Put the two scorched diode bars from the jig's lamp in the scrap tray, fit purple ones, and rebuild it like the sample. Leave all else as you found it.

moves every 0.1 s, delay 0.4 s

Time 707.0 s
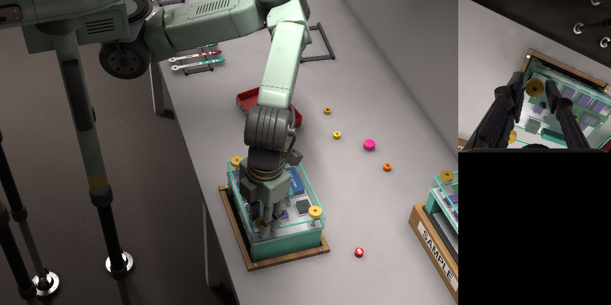C547 R514752444500600500437500577028e526691534

R501500500500500500490
R501500500500504500500
R501500500500523500500e504510499
R501500500500543500500
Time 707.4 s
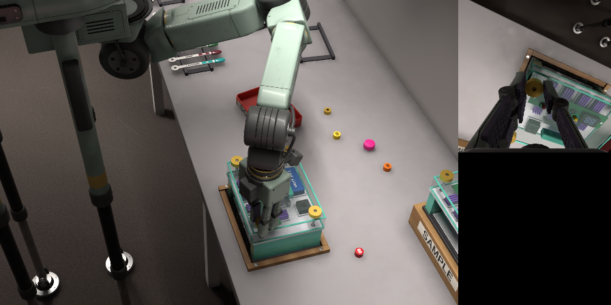C547 R514752444500600500437500577023e526691534

R501500500500553500500
R501500500500554500500
R501500500500555500500
R501500499500555500500
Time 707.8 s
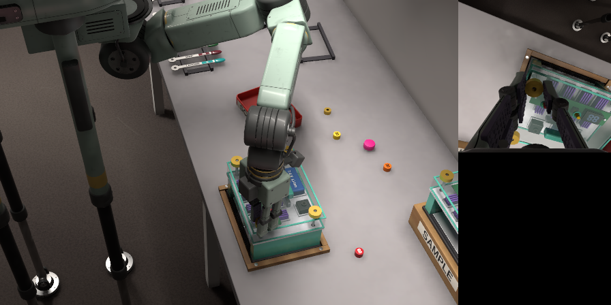C547 R514752444500600500448500585023e526692534

R501500499500554500500e504516497
R501500499500555500500
R501500500500554500500
R501500500500554500500
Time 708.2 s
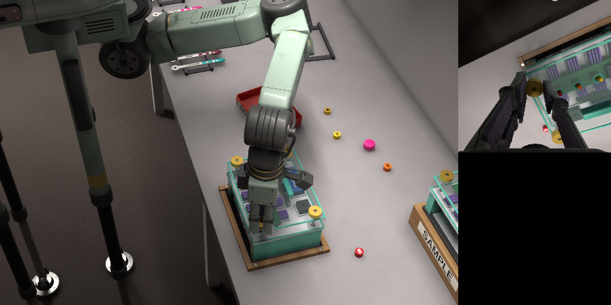C547 R514752444500600500525500597023e529699533

R501500499500555500500
R501500499500556500500e500500500
R501500499500556500500
R501500500500555500500
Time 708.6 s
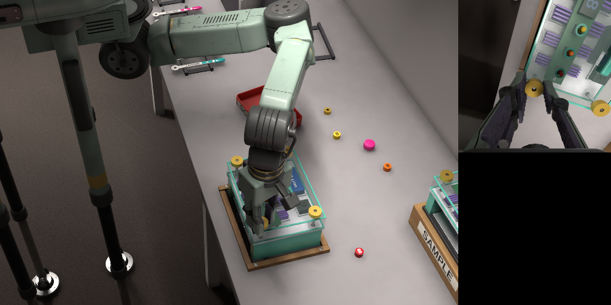C547 R514752444500600500587500549023e530704532

R501500500500555500500
R500500500500554500500e499494502
R500500500500554500500
R501500500500555500500
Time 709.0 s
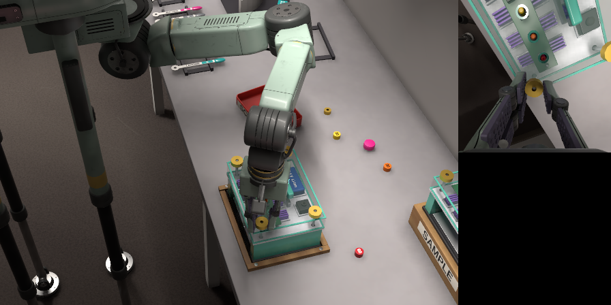C547 R514752444500600500595500470023e530706532

R501500500500556500500e500501499
R501500500500555500500e498490501
R500500500500556500500
R500500500500555500500
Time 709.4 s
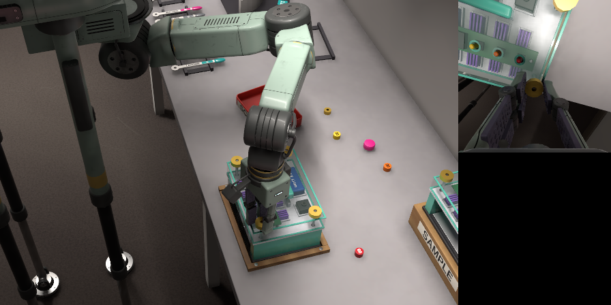C547 R514752444500600500545500411023e530706532

R500500500500555500500e500500500
R501500500500556500500e499494502
R501500500500556500500
R501500500500551500500
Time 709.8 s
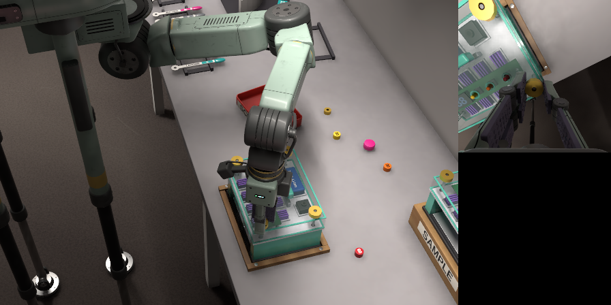C547 R514752444500600500466500406023e530706532

R501500500500533500500
hold
hold
hold
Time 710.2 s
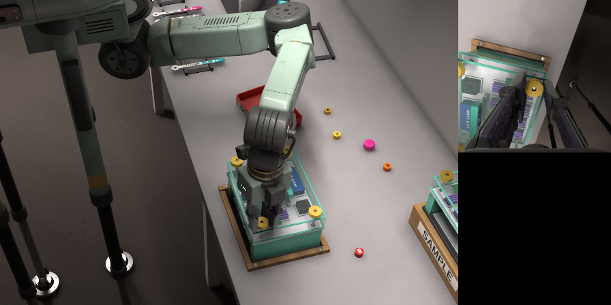C547 R514752444500600500408500460023e530706532

R501500500500500500510
hold
hold
hold
hold
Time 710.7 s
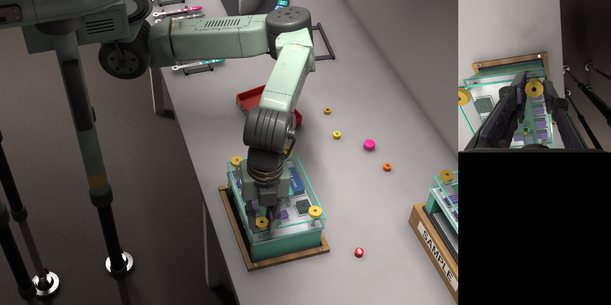C547 R514752444500600500401500489023e531708531

hold
hold
hold
R500500500500487500500
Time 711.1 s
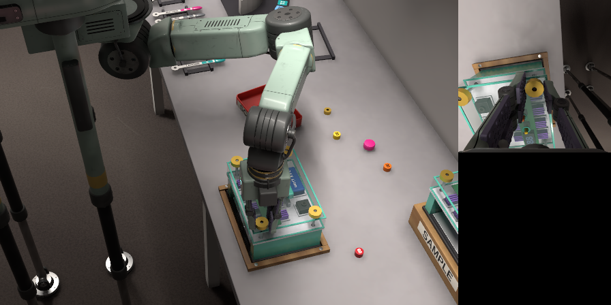C547 R514752444500600500401500489027e531708531

R500500499500466500500
R500500499500451500500
R500500500500446500500
R500499500500446500500
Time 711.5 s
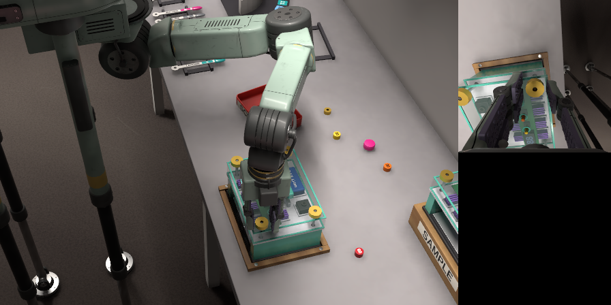C547 R514752444500600500401500487033e531708531

R500500500500446500500
R500500500500446500500
R500500500500446500500
R500499500500445500500
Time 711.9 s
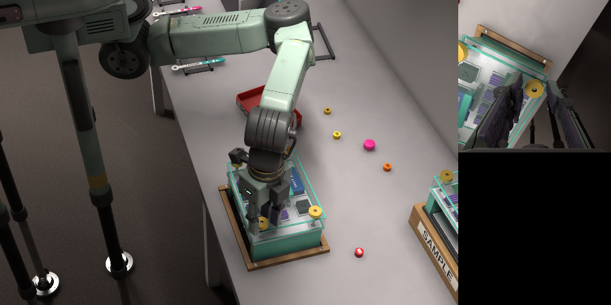C547 R514752444500600500433500426033e530704532

R500500500500445500500
R500500500500446499500
R500500500500445500500e499497501
R500500500499446500500
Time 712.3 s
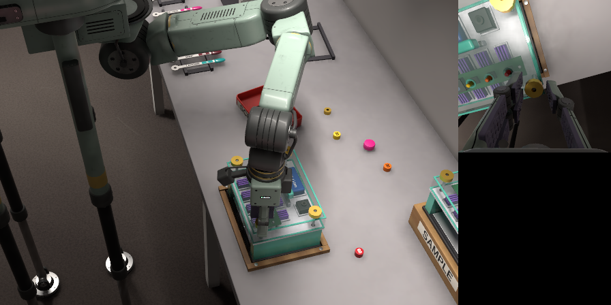C547 R514752444500600500507500400033e528699533

R501500501500446500500e500500500
R500499501500446500500e502505500
R500500500500446500500
R500501500500446500500e500501500
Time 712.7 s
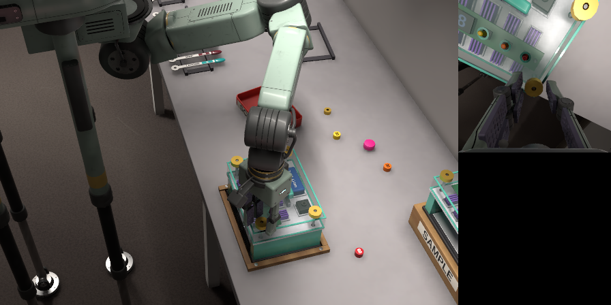C547 R514752444500600500577500437033e527694533

R500500500500446500500e500501500
R500500500500446500500e499497501
R500500501500446500500e501501500
R499500501500445500500e501502500
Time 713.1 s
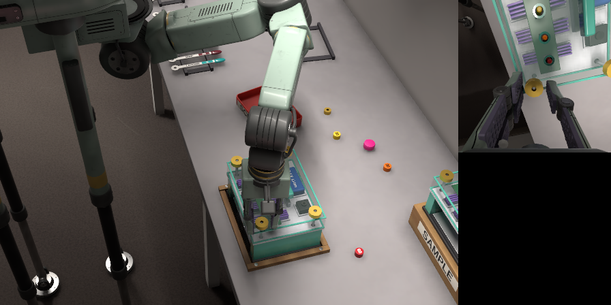C547 R514752444500600500599500511033e527694534

R500500500500445500500e500500500
R500500500500447500500e500501499
R500500500500446500500
R500500500500445500500e500501499
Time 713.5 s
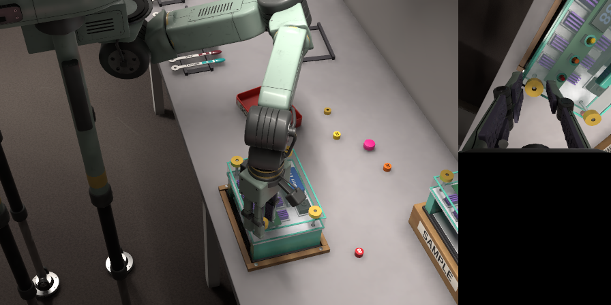C547 R514752444500600500561500580033e527694534

R500499500500445500500e501503499
R499500500500457500500
R500500500500479500500
hold
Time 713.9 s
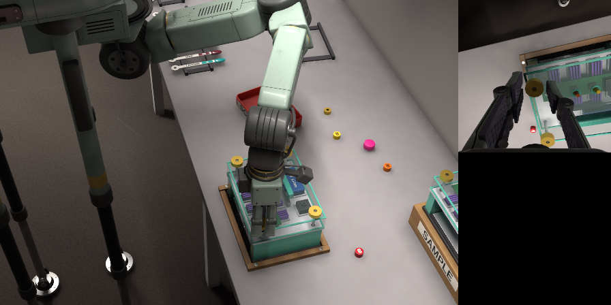C547 R514752444500600500486500599033e527694534

hold
R500500500500501500484
hold
hold
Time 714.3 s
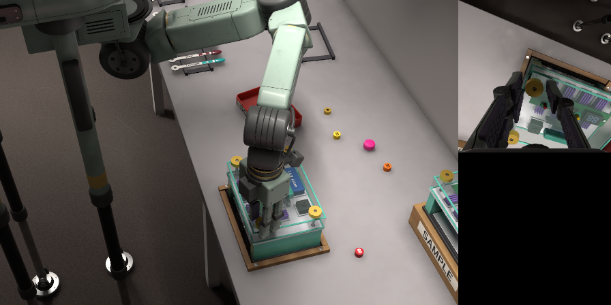C547 R514752444500600500440500580033e527693534

hold
hold
hold
hold
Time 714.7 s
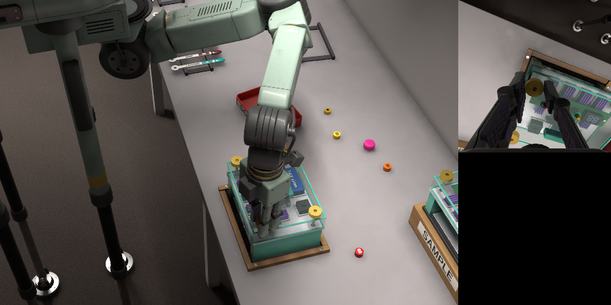C547 R514752444500600500440500580024e527693534

R500500500500500500490
R500500500500512500500
R500500500500533500500
R500500500500548500500
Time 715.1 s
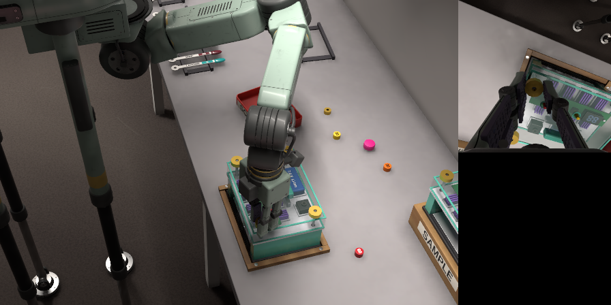C547 R514752444500600500441500580023e527693534

R500500500500554500500
R500500500500554500500e505517497
R500500500500555500500
R500500500500555500500
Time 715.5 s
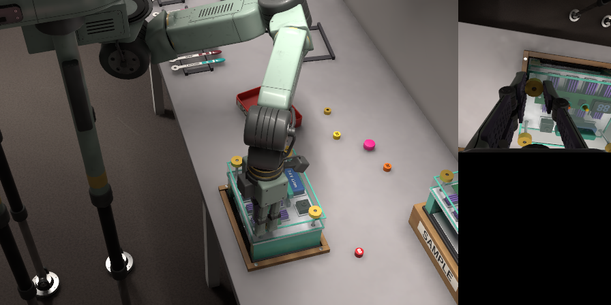C547 R514752444500600500468500595023e527695534

R500500500500555500500
R500500500500554500500
R500500500500555500500
R500500500500555500500
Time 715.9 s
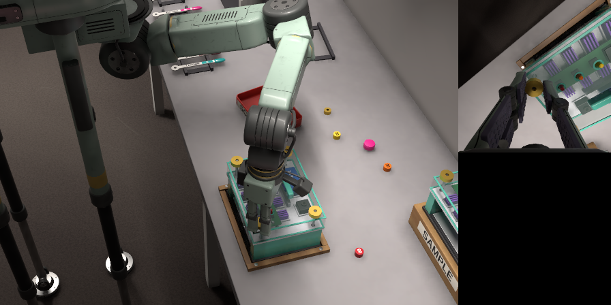C547 R514752444500600500546500589023e529701533

R500500500500554500500e499496500
R500500500500555500500
R500500500500555500500
R500500500500554500500e501504500
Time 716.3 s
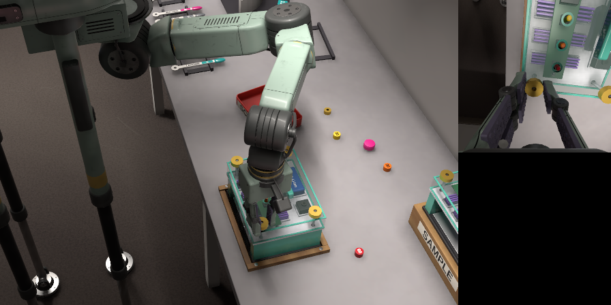C547 R514752444500600500596500528023e530706532

R500500500500554500500e499495500
R500500500500555500500
R500500500500555500500
R500500500500555500500e499497499
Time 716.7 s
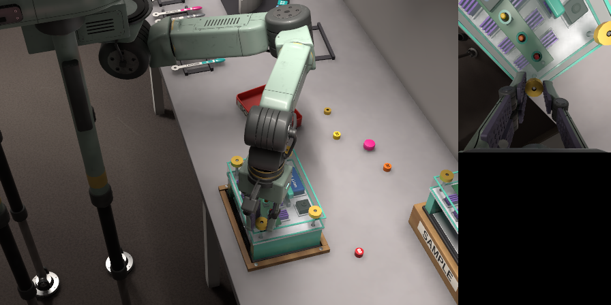C547 R514752444500600500587500450023e530707532

R500500500500553500500e499494502
R500500500500554500500
R500500500500555500500
R500500500500554500500e500498502
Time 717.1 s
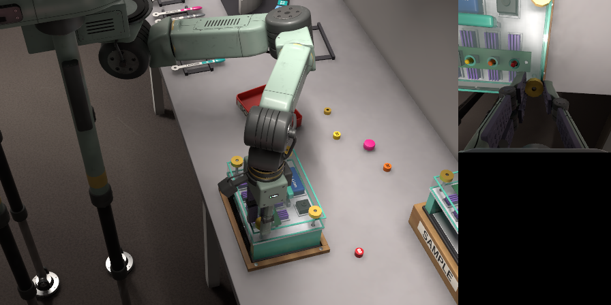C547 R514752444500600500524500403023e530707531

R500500500500555500500e499493502
R500500500500555500500
R500500500500555500500
R500500500500542500500
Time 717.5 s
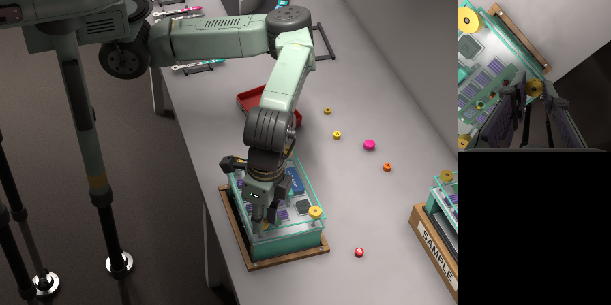C547 R514752444500600500447500415023e530707531

R500500500500520500500
R500500500500505500500
hold
hold
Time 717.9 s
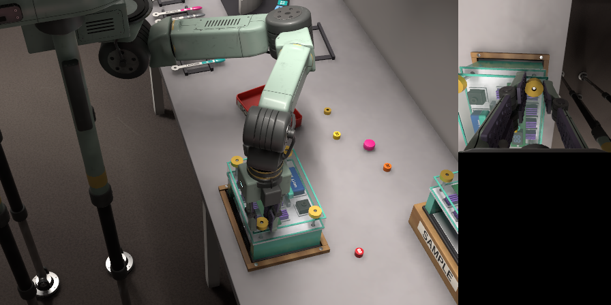C547 R514752444500600500402500478023e531707531

R500500500500500500510
hold
hold
hold
hold
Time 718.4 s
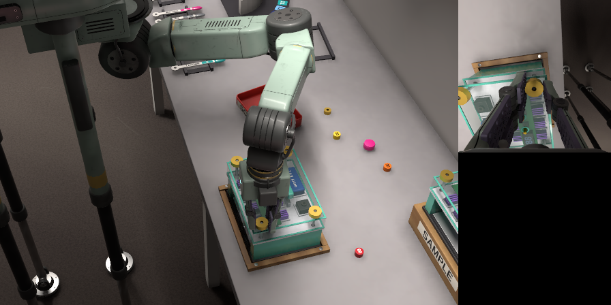C547 R514752444500600500401500488023e531708531

hold
R500500500500488500500
R500500500500467500500
R500500500500452500500
R501500499500446500500
